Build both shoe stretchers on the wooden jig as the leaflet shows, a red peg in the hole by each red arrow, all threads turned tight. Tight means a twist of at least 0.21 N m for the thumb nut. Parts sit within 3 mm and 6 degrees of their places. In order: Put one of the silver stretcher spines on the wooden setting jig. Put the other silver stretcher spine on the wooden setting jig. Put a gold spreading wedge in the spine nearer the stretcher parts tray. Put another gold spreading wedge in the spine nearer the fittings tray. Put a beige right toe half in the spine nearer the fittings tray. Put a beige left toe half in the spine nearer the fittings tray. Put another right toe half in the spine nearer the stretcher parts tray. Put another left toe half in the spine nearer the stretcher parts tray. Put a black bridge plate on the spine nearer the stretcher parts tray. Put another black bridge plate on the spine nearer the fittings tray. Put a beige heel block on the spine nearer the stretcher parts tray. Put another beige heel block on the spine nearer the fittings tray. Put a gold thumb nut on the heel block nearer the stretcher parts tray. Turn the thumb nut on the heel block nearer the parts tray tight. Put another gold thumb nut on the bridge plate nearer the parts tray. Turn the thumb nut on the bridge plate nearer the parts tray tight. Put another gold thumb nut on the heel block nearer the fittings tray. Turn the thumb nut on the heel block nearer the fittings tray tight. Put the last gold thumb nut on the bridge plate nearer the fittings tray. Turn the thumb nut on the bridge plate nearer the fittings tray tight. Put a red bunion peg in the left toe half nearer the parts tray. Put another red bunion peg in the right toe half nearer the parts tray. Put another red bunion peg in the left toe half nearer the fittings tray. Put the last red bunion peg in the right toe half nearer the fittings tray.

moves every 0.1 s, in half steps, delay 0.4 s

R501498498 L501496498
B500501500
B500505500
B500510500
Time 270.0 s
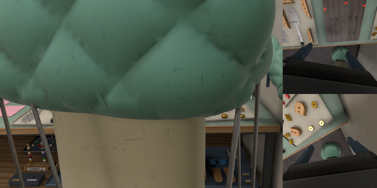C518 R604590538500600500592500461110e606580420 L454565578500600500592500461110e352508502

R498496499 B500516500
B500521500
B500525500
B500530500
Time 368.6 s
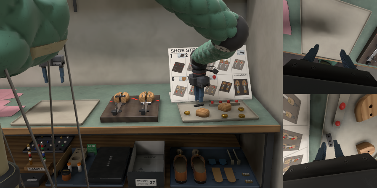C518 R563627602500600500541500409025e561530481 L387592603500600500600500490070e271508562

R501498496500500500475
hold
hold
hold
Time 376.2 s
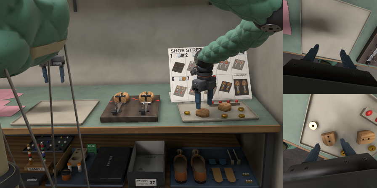C518 R563620568500600500579500561067e584512453 L388592603500600500600500490070e271508562

hold
R498512499
R497528497
R499536496
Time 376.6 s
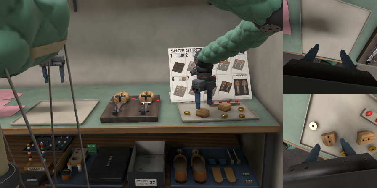C518 R562620568500600500579500561067e584513453 L388592603500600500600500490070e271508562

R502534499
R498526501
R499518498
R499508496
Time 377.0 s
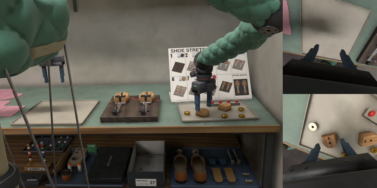C518 R562624568500600500579500561067e582515454 L388592603500600500600500490070e271508562

R499500496
hold
R501496498500500500460
R499498498500500500460
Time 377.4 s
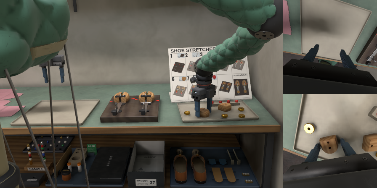C518 R562630568500600500579500561067e581518455 L388592603500600500600500490070e271508562

R499498498500500500460
R499498498500500500460
R499496498500500500490
R499496498500500500490
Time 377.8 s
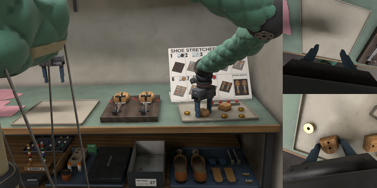C518 R562630568500600500579500561067e581518455 L388592603500600500600500490070e271508562

R499494498500500500490
R499474498
R498448499e507480508
R485422500500504500500e512470507
R467408501500510500500e512472507
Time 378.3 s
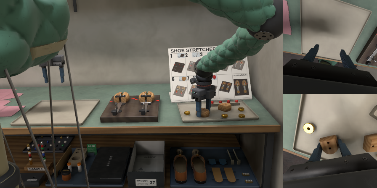C518 R562630568500600500579500561051e581518455 L388592603500600500600500490070e271508562

R441420505500516500500e503486516
R415438508498520501500
R396460509498522501500
R393476510500522500500
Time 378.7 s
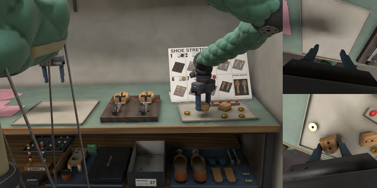C518 R560618568500600501581500559051e584511453 L388592603500600500600500490070e271508562

R391486511500522500500
R391492511500522500500e467528551
R392496508500524500500e464530554
R392496508500524500500e461534553
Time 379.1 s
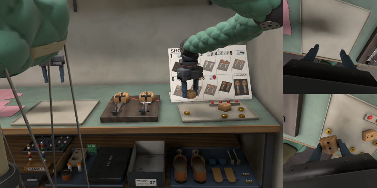C518 R542606570500600500589500546051e583512458 L388592603500600500600500490070e271508562

R392498508501522502500e457536554
R395498510501522502500
R392498508500522500500
R392498508500522500500
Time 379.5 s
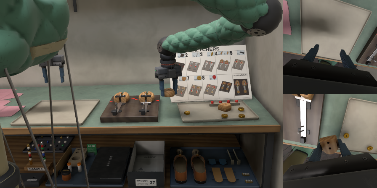C518 R518605573500600500595500530051e576518467 L388592603500600500600500490070e271508562

R395496510500522500500
R392498508500522500500e439536555
R394504508500522500500e437534554
R400508508501522502500e435536550
